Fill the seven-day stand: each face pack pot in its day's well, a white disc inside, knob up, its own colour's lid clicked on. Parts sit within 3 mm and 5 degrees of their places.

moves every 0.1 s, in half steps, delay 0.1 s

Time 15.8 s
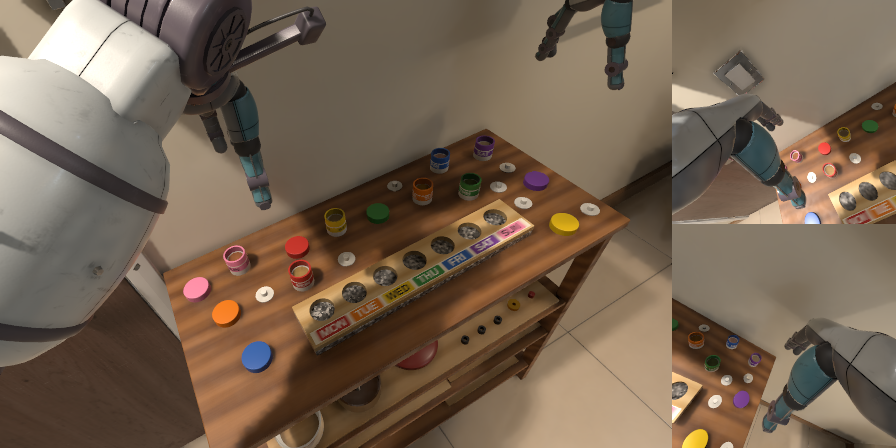C546 R597586415500600501456499590119t521486652i530630654m506630655e697600367 L461575351500600501544500410119t522514652i530370654m506370654e413570241

hold
R497508505500502500500t500503501i500497501m500496500
R490518511500506500500t500507501i500493501m500493500
R480534519500514500500t500510501i500490501m500490500
R471548526500520500500t500511500i500490500m500490500
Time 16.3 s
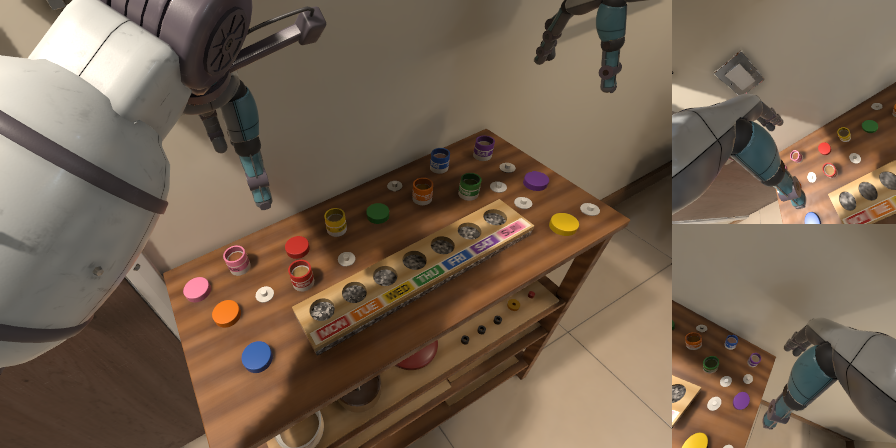C546 R595589417500600501460499592108t521494653i530622655m506623654e696602368 L462575351500600501544500410119t522514652i530370654m506370654e413570241

R466558531500526500500t500510500i500491500m500489500
R467558533500530500500t500510500i500490500m500489500
R468556530501532498500t500510500i500490500m500489500e467516518
R470554530501532498500t500511500i500490500m500490500e470498520
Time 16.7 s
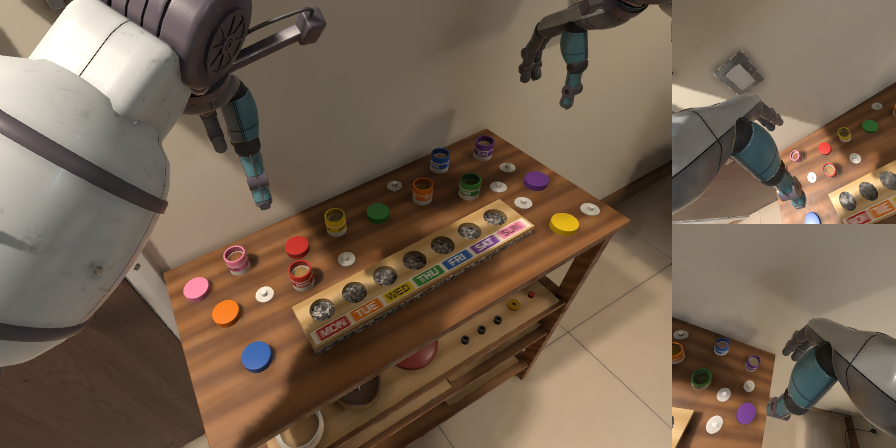C546 R588601423500600500479500598082t521507653i530609655m506609654e689606371 L461575351500600500544500410119t522514652i530370654m506370654e413570241

R470552528502532500500t500511500i500490500m500490500e474488519
R470552528502532500500t500499500i500501500m500499500e474490519
R470552530502532500500t500508500i500495500m500497500e468490520
R468554530502532500500t500499500i500498500e466482523
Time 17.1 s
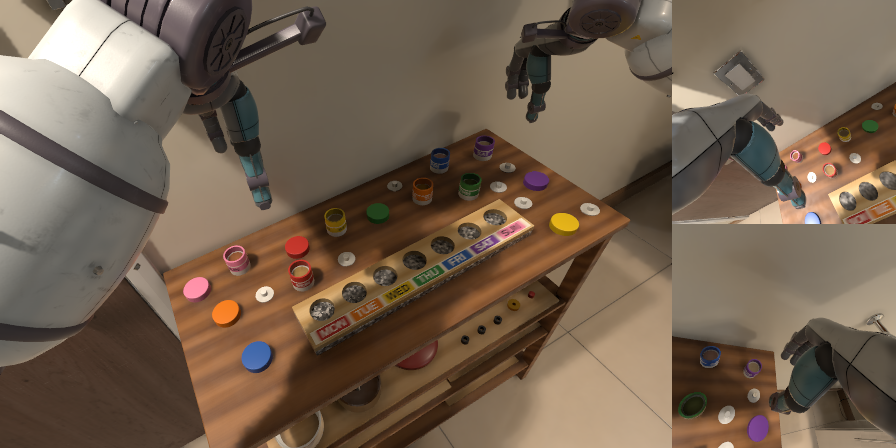C546 R582612429500600500502500600068t521514653i530603655m506602655e683604375 L461575351500600500544500410119t522514652i530370654m506370654e413570241

R467558533502532500500t500504500i500496500m500495500e466478523
R465560533502532500500t500502500i500498500m500499500e463476524
R468560530502530500500t501516498i500490498m500496499e462476522
R474556527502524500500t500501500i500498500m500498500e467478518
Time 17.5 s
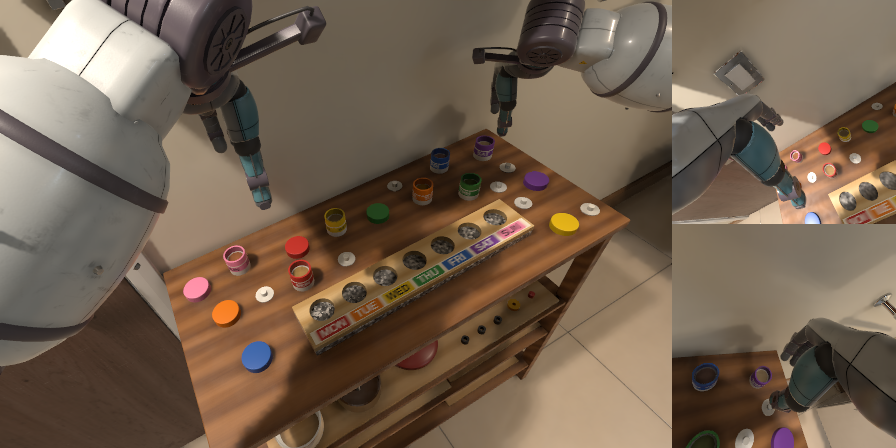C546 R575624436501600500525500597056t522521653i530596655m506598654e675599380 L461575351500600500544500410119t522514652i530370654m506370654e413570241

R480546519500514500500t500501500i500499500m500499500e476492512
R490532511500506500500t499495501i500503501m500500501
R497520503t500498500i500501500
R500512500m500499500
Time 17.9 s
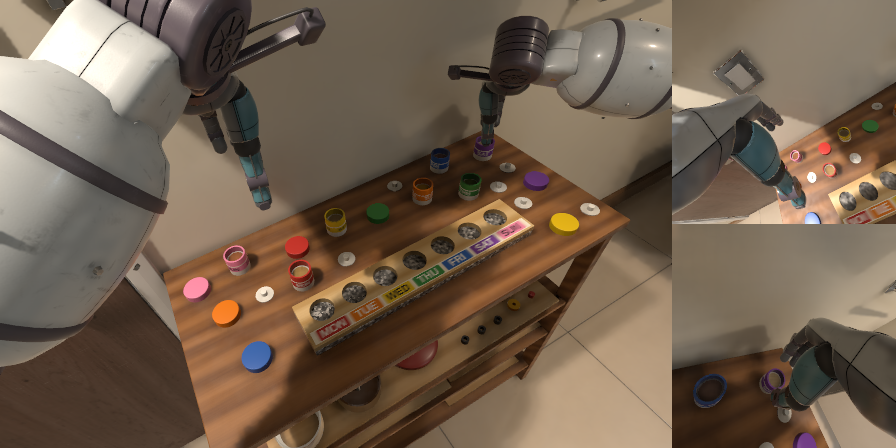C546 R572632439501600500532500595055t521521653i530596655m506597655e672599381 L461575351500600500544500410119t522514652i530370654m506370654e413570241

Rt500499500
hold
hold
R498512500 L502514501500504500500t500498501i500502501m500502500
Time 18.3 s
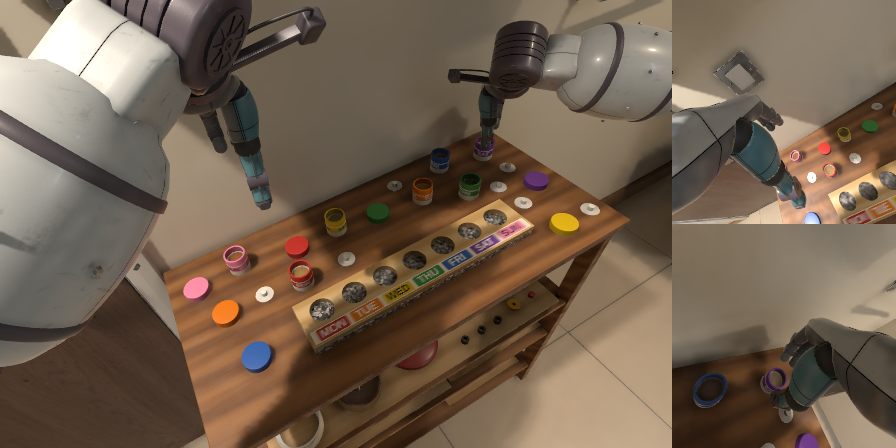C546 R572633439501600500531499595056t521520653i530596655m506596655e672599381 L461575351500600500544500410119t522514652i530370654m506370654e413570241

R499524502500500502500 L505532503500508500500t500495501i500505501m500506500
R499534502 L505554505500512500500t500492501i500508501m500509500
R499536502 L508570508500518500500t500491501i500509500m500510500
R498534500 L510580508500526500500t500490500i500510500m500510500
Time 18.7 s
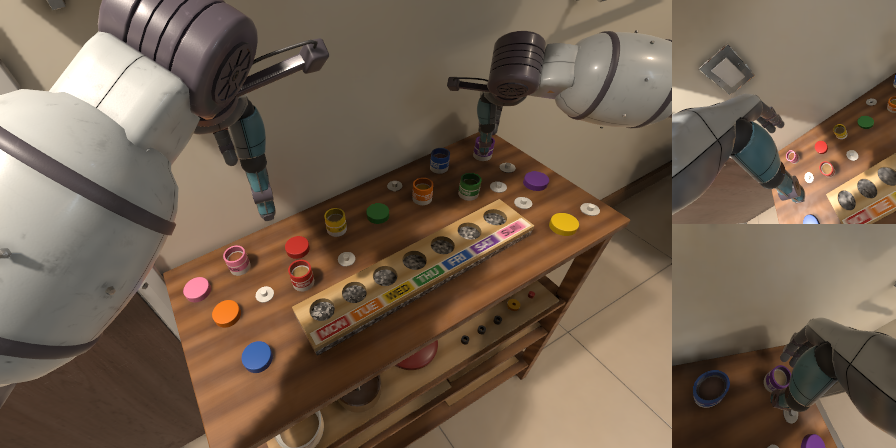C546 R572638439500600500531500595056t521520653i530596655m506596655e672602381 L463585352500600500536500407105t522505653i530380655m506379654e413575239

R500528500t500502500i500498500m500498500 L510586508500530500500t499489500i500510500m500510500e494536466
R502516500t500505500i500495500m500495500 L510586508500532498500t499489500i500510500m500511500e497534470
Rt500509500i500491500m500492500 L512584507501532498500t500489500i500510500m500511500e496536468
R500500500t500511500i500490500m500490500 L510584508501532498500t500489500i500510500m500511500e500532475
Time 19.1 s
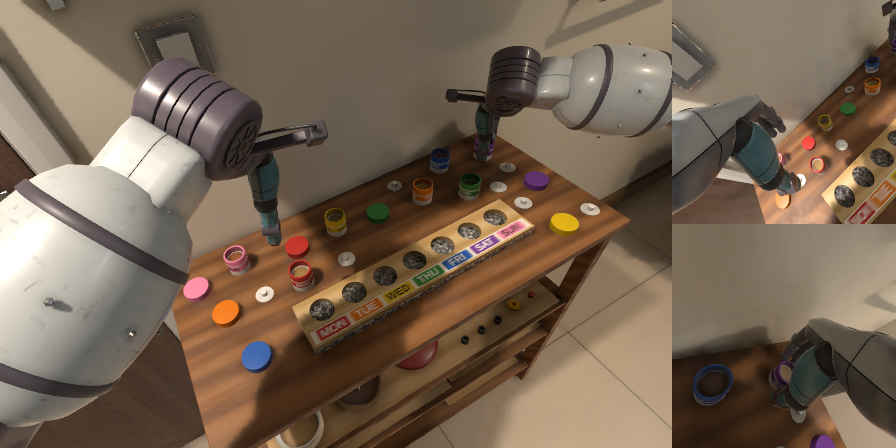C546 R572642439500600500532500595046t521524653i530591655m506591655e673603380 L465603354500600500515500401078t521491653i530393655m506393654e412583234

Rt500511500m500490500 L510588508500532500500t500490500i500511500m500511500
Rt500499500i500495500m500495500 L510588508500532500500t500492500i500504500m500505500
Rt500503499i500496499m500499499 L512590507501530498500t500498500i500504500m500504500
Rt501514496i500490497m500497498 L510580506501524498500t500498500
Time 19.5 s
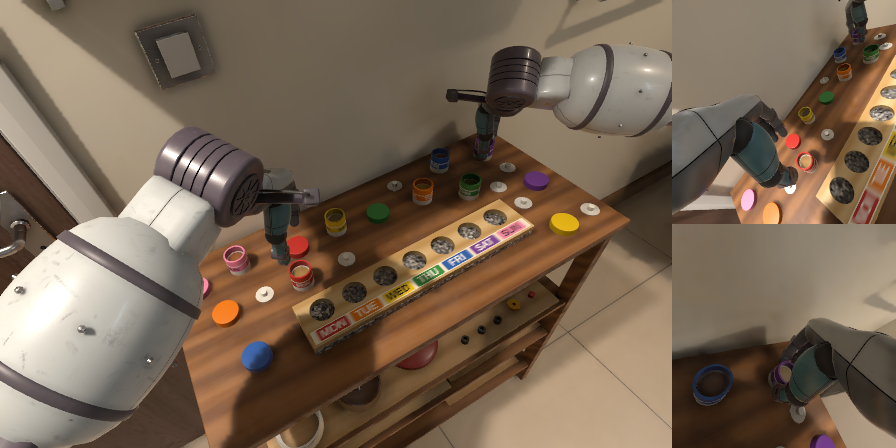C546 R572642439500600500532500595037t521528654i530585655m506584655e673603380 L467621356500600500492500400059t521481653i530402655m506402655e412590230

R500498500t502525494i500486496m500494498 L507568504500516500500t500497499i500505499m500503499
R500490498t503527493i500484496m500493498 L503548503500508500500t500500499i500501500m500501500
R499478496i499483495m500492497 L502530501t501500500e499502494
R494462485i499482495 L500516500t500501500e499498494
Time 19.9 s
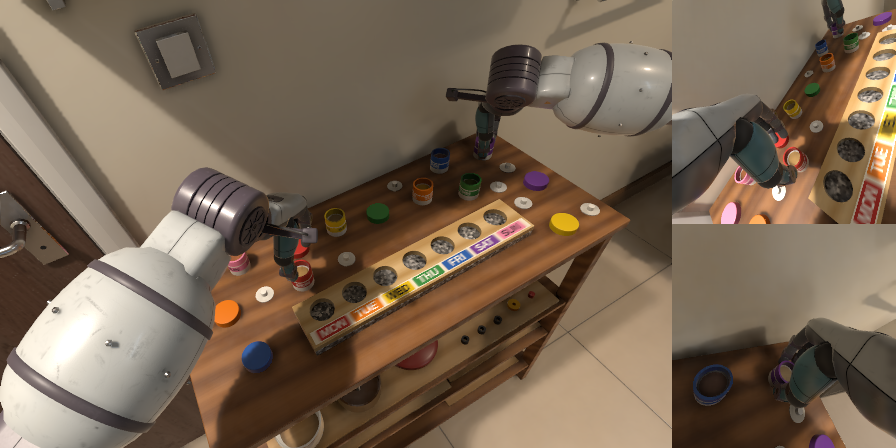C546 R572641439500600500532500595033t521531653i530585655m505584654e673603380 L468632357500600500485500401056t521480653i530404655m506404654e413593230

R489450470 L500508500
R476446442500496500500e494470508 L500504500
R467456417500492498500e494458510
R462466402500488498500e495444512
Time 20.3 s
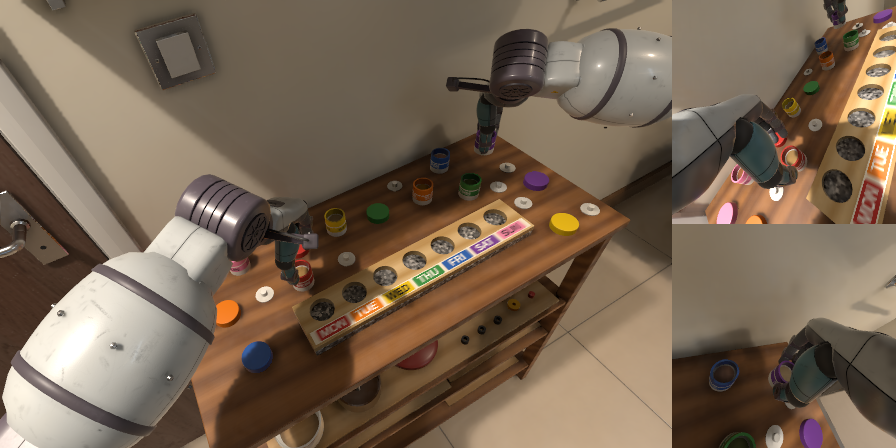C546 R568631428500600501529499596033t521531653i530585655m505583654e671597382 L468633357500600500485500401056t521480653i530404655m506404654e413593229

R461480398498486500500e490442511
R460492396498484500500e486448510
R460496395498484500500e480448511
R460500395498484499500e470448513
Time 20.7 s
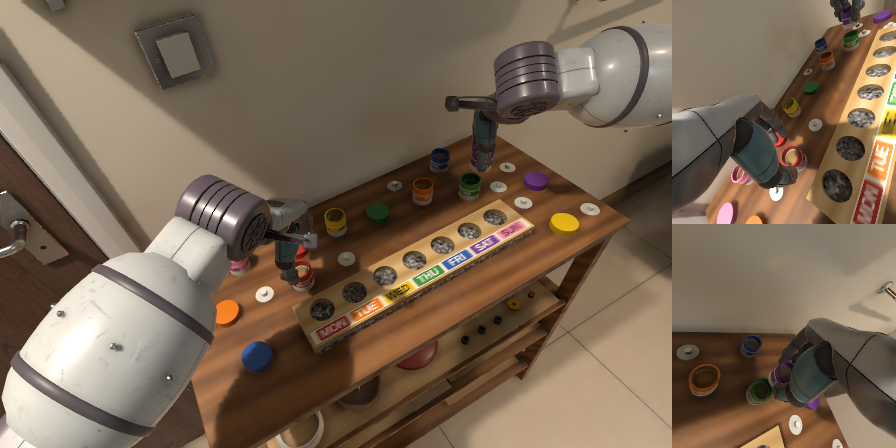C546 R560628406500600502519498598033t521531653i530585655m505583654e669586384 L468633357500600500485500401056t521481653i530404655m506404654e413593229

R460502395498486499500e463436515
R460502395498486500500e458434514
R460504396498488500500e450428514
R467506413496490499500e447430511
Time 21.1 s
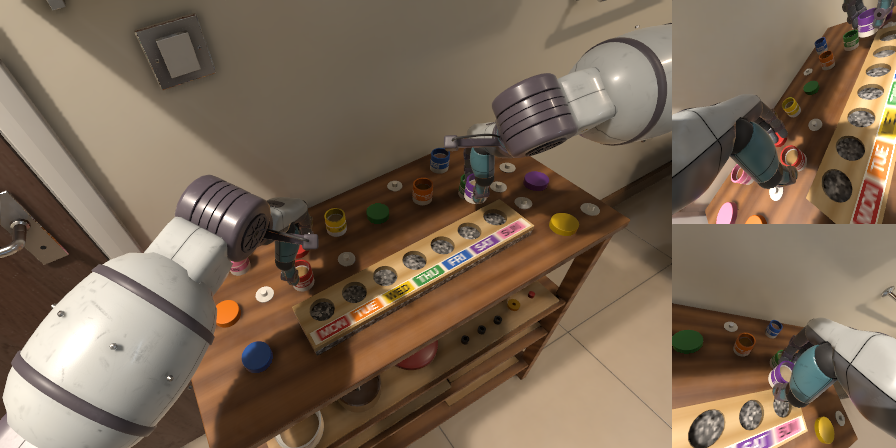C546 R552629385500600502509498600033t521531653i530585655m505583654e660573387 L468633357500600500485500401056t521481653i530404655m506404654e413594229

R476508434498494499500e455450509
R486514460e468478506
R493516479498498500500
R498516492
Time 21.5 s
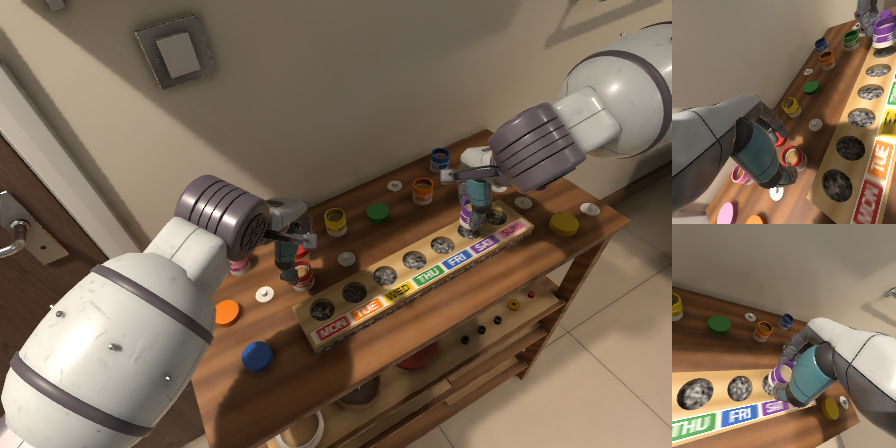C546 R548632375500600501506499600033t521531653i530585655m505583654e653567388 L468633357500600500485500401056t521481653i530404655m506404654e413593229

R500510498
R498504500t501524493m501489497
Rt499507498i500497500
Rt496482506i500512504m500504503
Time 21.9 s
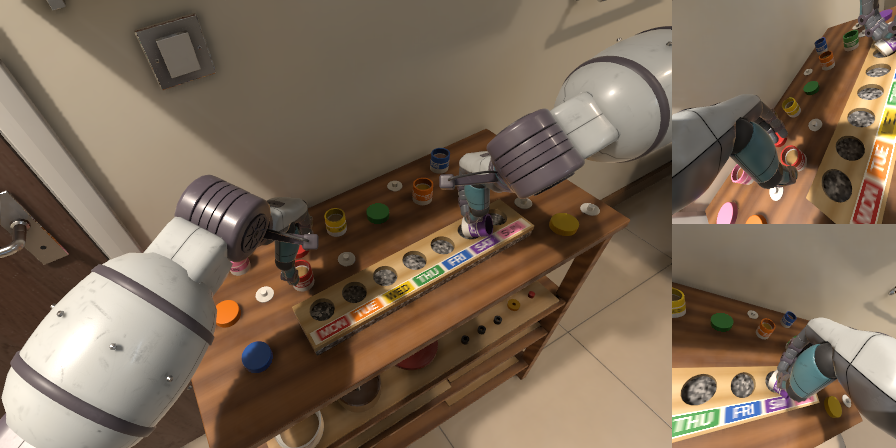C546 R548633375500600501506499600000t525552648i529569651m506576652e653567388 L468633357500600500485500401056t521481653i530404655m506404654e413593229

R502504501t496478506m500505503
Rt495476506
Rt499492502i500503501
Rt500502500 L500500500
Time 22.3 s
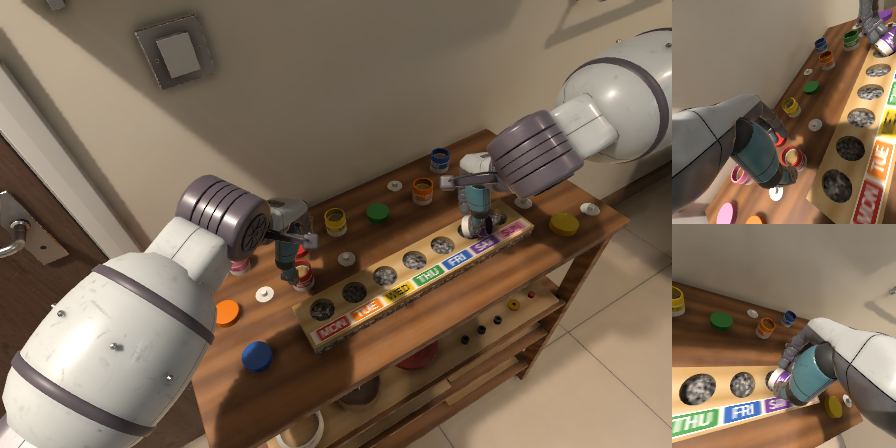C546 R548633375500600500506500600031t520530654i530580654m506581655e653568388 L468633357500600500485500401056t521481653i530404655m506404654e413593229

Rt501504499i500502500m500501500
R502494500500502502500t501498499i500505500m500505500
R504490499501506504500t500493499i500508500m500508500
R509490496502514510500t500490500i500510500m500510500e505476495
R513492495505520513500t500489500i500511500m500511500e505472495
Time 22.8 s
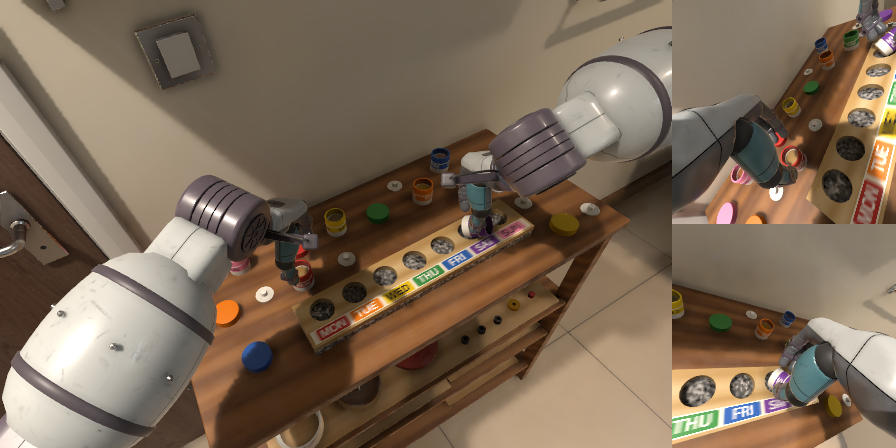C546 R549632375498600501508499600039t521528653i530587654m506588655e654566388 L468633357500600500485500401056t521481653i530404655m506404654e413593229

R515494492506526517500i500508500m500508500e507480496
R518500491505528519500t500495500e511482495
R517500494507530521500e509474496
R519504493507530521500e505470495
